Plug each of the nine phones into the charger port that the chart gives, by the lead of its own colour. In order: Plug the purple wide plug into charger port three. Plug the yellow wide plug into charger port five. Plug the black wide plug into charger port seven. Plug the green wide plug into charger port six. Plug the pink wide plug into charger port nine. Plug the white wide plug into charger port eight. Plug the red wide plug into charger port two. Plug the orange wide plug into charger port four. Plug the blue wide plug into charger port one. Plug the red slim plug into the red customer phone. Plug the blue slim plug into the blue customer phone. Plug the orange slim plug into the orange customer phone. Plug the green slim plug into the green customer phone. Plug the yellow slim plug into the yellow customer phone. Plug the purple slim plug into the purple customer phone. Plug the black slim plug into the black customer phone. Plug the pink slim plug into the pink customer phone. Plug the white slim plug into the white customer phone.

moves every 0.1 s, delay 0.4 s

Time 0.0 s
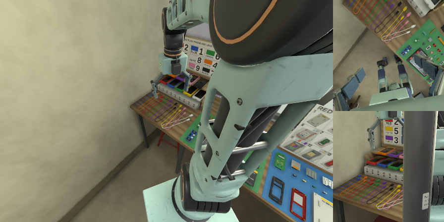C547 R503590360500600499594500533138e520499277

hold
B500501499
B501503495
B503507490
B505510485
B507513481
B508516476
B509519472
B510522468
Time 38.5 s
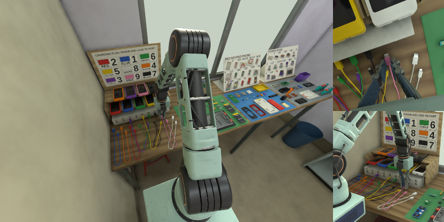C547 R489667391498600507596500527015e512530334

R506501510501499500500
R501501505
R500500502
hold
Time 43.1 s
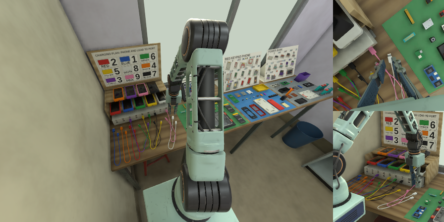C547 R508659393500600507600500497022e520525330

R500503499
R501511497
R502517495500501500500
R502517495
R501513497
R501509499
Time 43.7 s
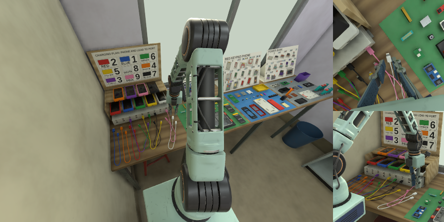C547 R509659392500600507600500494022e520524330

R500505500
R497502500
R496501500
R498500500
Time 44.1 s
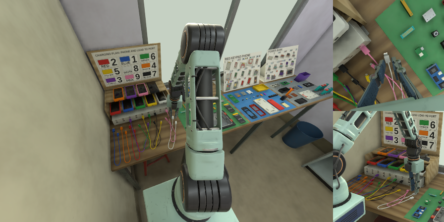C547 R510666390500600507600500494022e519527332

hold
hold
hold
R500506500
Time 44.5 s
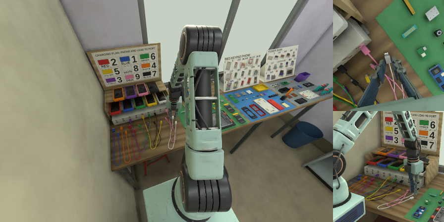C547 R509668390500600507600500494022e519528333

R500511500500501499500
R500508500
R500502500500500500500
hold
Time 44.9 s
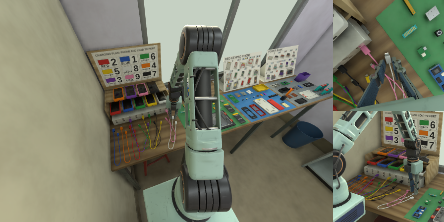C547 R509668390500600507600500494022e519528333

hold
hold
hold
hold
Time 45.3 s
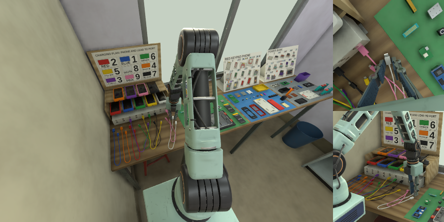C547 R509671390501600507600500493022e518530335

R500500500500500500485
hold
hold
hold
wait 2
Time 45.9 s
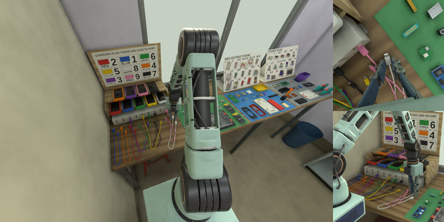C547 R509671390501600507600500493016e518530335

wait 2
R500488500
R500478500
R500477500
R499483500500499500500
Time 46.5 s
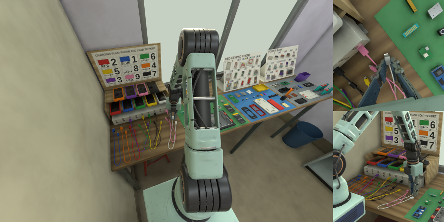C547 R509671390501600507600500493015e518530335

R494490501500496500500
R488496501500493500500
R480500502500489500500
R475501502500486500500
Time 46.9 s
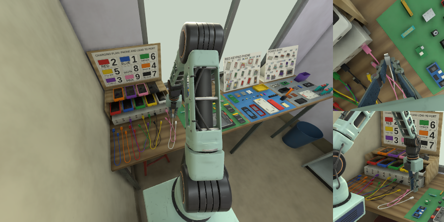C547 R509664390501600507600500493015e518526331

R475500502500485500500
R477500502500486500500
R483501501500490500500
R488503501500493501500
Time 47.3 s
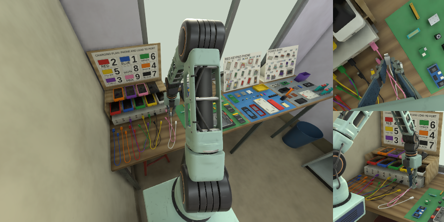C547 R504661390500600507600500504015e517525330

R489507501500494501500
R489511502500493500500
R491509504
R494505506500498500500
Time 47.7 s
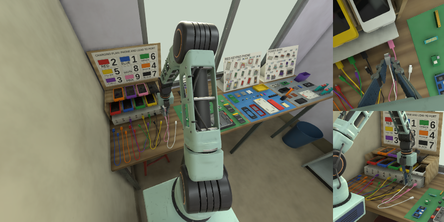C547 R494661391499600507597500523015e515526331

R497502504
hold
R500500500501500500500
hold
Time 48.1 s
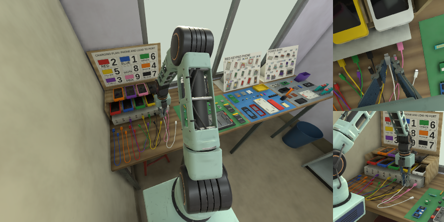C547 R490665392498600506595500532015e513529334

hold
R499500503
R499500505
R498500506
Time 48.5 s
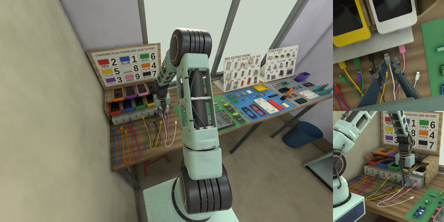C547 R489665393498600507595500533015e513530334

R498500506
R498500507
R498500508
R497500508
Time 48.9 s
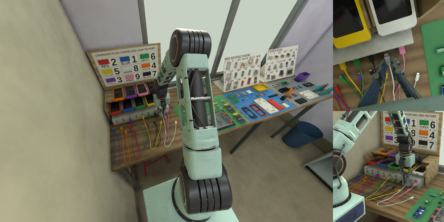C547 R489665394498600507595500533015e513531335

R496500509501500500500
R496500511502500501500
R495500513503499501500
R496500513
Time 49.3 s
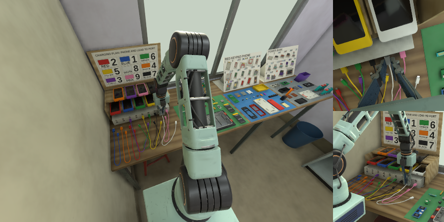C547 R488665397498600507595500533015e512532336

R497500508
R499500503502500501500
R500500498501500500500
R501500497500500500500
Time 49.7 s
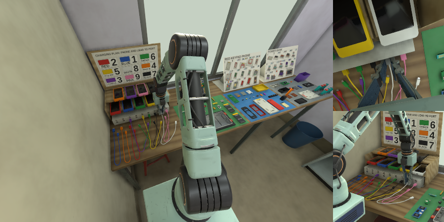C547 R487665400498600507594500533015e512534338

hold
hold
R500500500500500500500
hold
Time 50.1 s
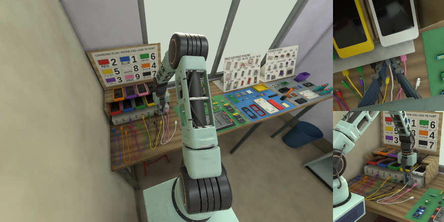C547 R487665399498600507594500533015e512533337

hold
hold
R500500499500500500510
R500500499500500500507
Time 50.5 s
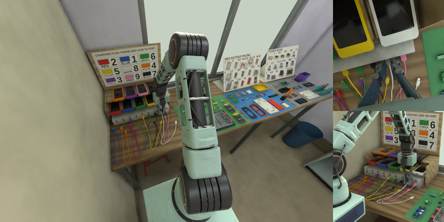C547 R487665399497600507594500533015e512533337

hold
hold
R500495500
R500483499499500500500
R500475498
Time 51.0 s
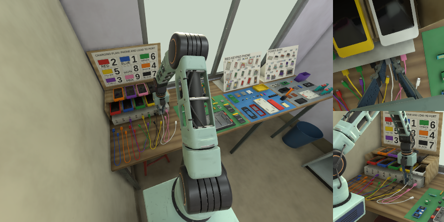C547 R487665399497600507594500533022e512533337

R497475497
R490482494
R478491490
R467499484
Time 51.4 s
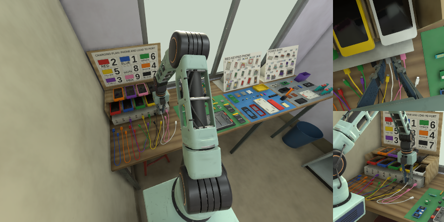C547 R487664399497600507594500533022e513531335

R459503480500501500500
R455505478
R453505477
R452505478
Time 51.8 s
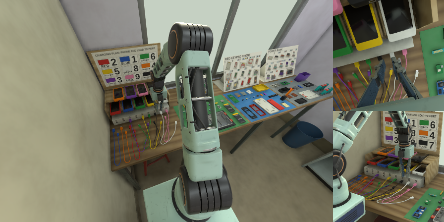C547 R482654396497600507594500533022e511527331

R452506477
R454506478
R454505478
R458504479
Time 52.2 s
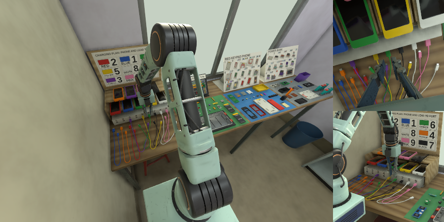C547 R463656386498600507595500532022e500526328

R467504484
R479502490
R491501496
hold
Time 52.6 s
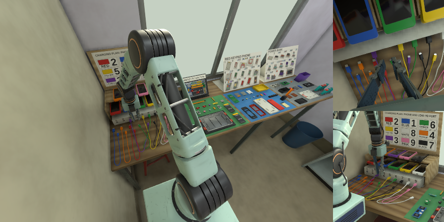C547 R443658377498600507595500532022e487529324

hold
R500500500
R498501497
R493505491
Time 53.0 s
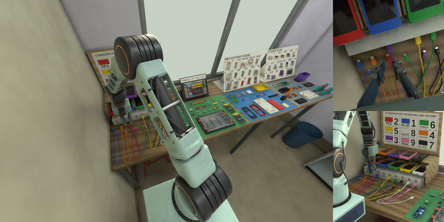C547 R433659372498600507595500532022e481530322

R490510488
R493517491
R497518496
R499514499
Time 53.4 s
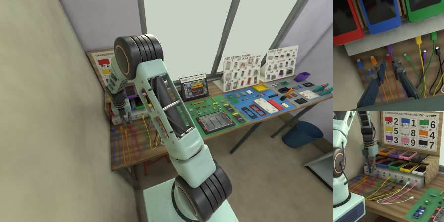C547 R432660371498600507595500532022e481530322

R501508501
R506503502
R509501503
R510500503
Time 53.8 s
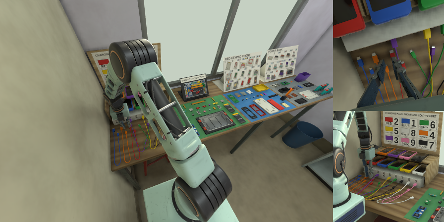C547 R430666367498600507595500532022e477533322

R508500502
hold
R501500501
hold
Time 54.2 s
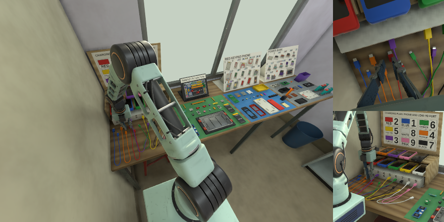C547 R432668368498600507595500532022e478534323

hold
hold
R501505500
R501510501
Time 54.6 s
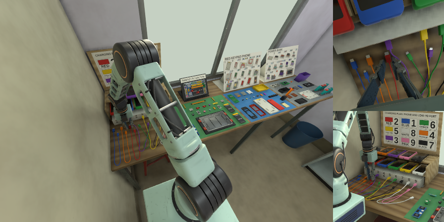C547 R434668369498600507595500532022e479534324

R500508501
hold
hold
hold
R500500500500500500486
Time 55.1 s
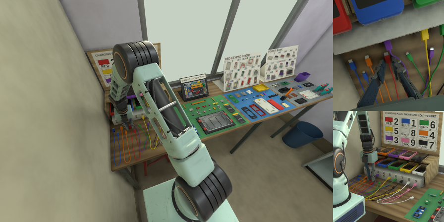C547 R434670369498600507595500532022e478535325

hold
hold
R500500500
hold
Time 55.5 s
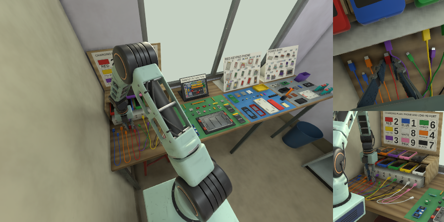C547 R434671369498600507595500532022e478535325

hold
hold
hold
R495496499
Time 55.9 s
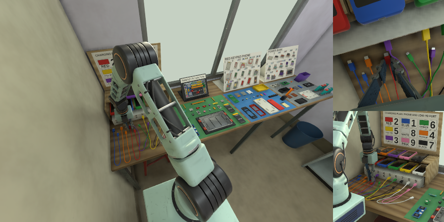C547 R434671369498600507595500532015e478535325

R491492497
R490489496
R492487497
R495484498
R497483500
R493494501
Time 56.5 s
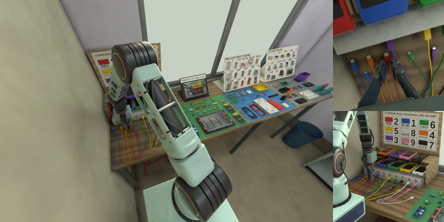C547 R432669368498600507595500532015e478535324

R488507503e495510506
R488511505
R492507507501499500500
R496503504
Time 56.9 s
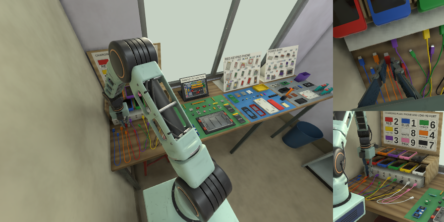C547 R430662367498600507595500532015e478531321

hold
hold
hold
R499499503
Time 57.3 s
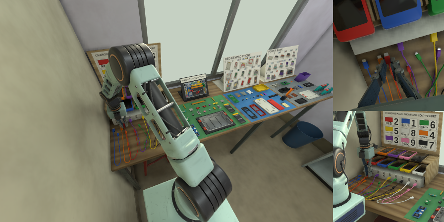C547 R425665369498600507594500533015e476536323

R499499506
R499500507
R498500507
R498500506
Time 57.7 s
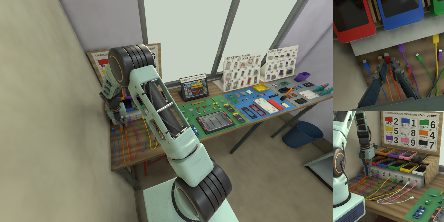C547 R425666370498600507594500533015e476536324

R498500507
R497500508501500501500
R496500510
R496500512502500501500
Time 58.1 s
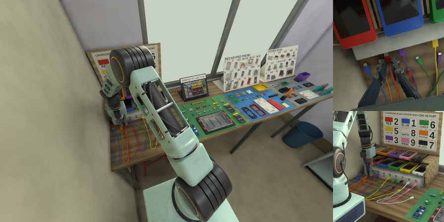C547 R424665373498600507594500533015e475537325

R496500513
R496500512
hold
R499500504502500501500
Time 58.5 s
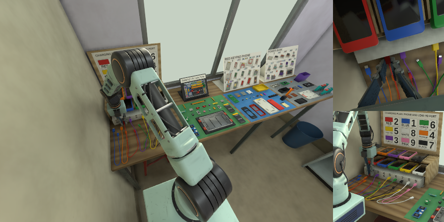C547 R423665375498600507594500533015e475539327

R501500499501500501500
R501500498
hold
hold
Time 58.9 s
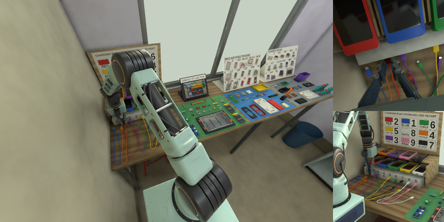C547 R423665376498600507594500533015e475540327

R501500498499500499510
R501500498499500499507
hold
hold
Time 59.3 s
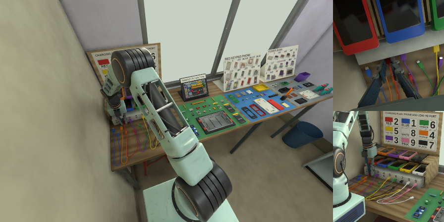C547 R423665376497600508594501533015e476539326

R500493500
R500481500
R500474500
R500475500
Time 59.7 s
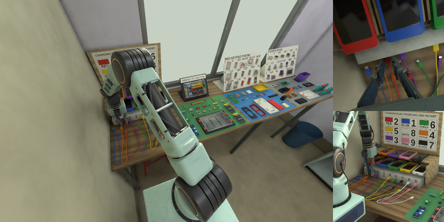C547 R423665375498600507594500533022e475539326

R498486496
R494500490500501500500
R490509486
R489513485
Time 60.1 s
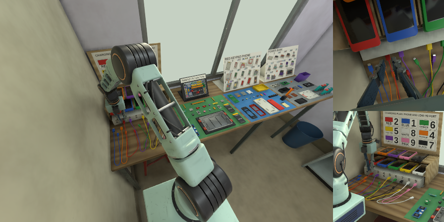C547 R423657375497600507594500533022e477535324

R491511488
R496505493499500500500
hold
hold
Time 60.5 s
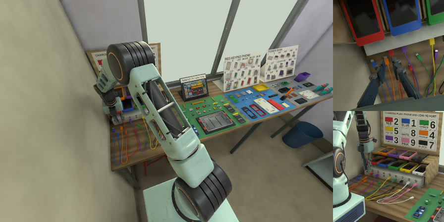C547 R420657371498600507595500532022e476534322

hold
R500506496
R500512492
R499517494
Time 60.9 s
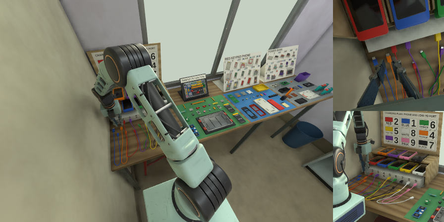C547 R419659368498600506595500532022e474535321

R499517498
R500514500
R500508501
R502503501
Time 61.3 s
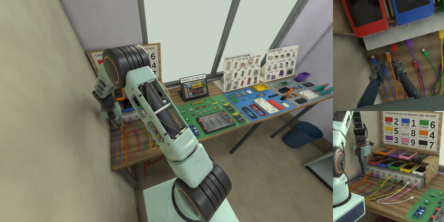C547 R419662366498600506595500532022e473535321

R503501501
hold
hold
hold
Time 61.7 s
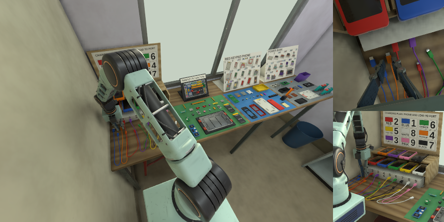C547 R418668366498600506595500532022e471539323

R501505500
R501509500500499500500
R500508500
hold
hold
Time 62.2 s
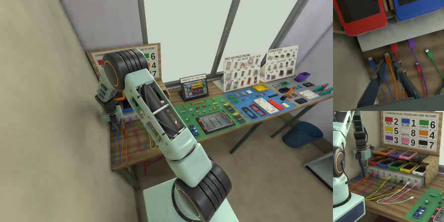C547 R419668366498600506595500532022e472538323

R500500500500500500485
hold
hold
hold
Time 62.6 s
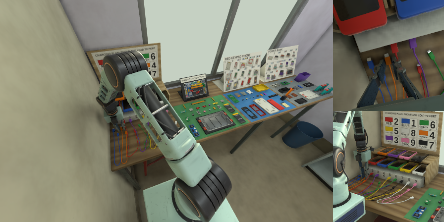C547 R419671366497600506594500533022e471540323

hold
hold
hold
hold
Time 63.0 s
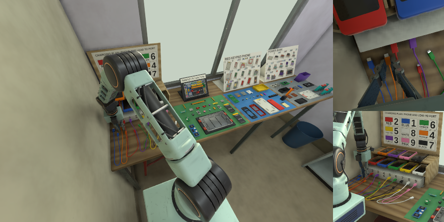C547 R419671366498600506594500533015e471540323

R499496500
R498490499
R498481499
R500474500
R506476502
